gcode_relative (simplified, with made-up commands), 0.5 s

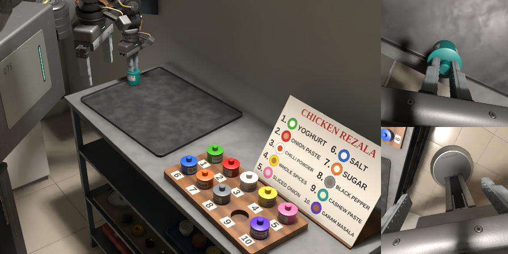R 316 26 497, 0 0 -100, 0 -100 0, 110. L 80 801 73, 0 0 -100, -32 -95 0, 16. Base. Camera 848 -1032 1110, -23 80 -56, 96 28 0

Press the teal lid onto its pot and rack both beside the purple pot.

T1 G91 G1 X-0.1 Y0.0 Z0.0
T2 G91 G1 X0.3 Y-0.2 Z19.7 A0.0 B0.0 C0.0 S0.4
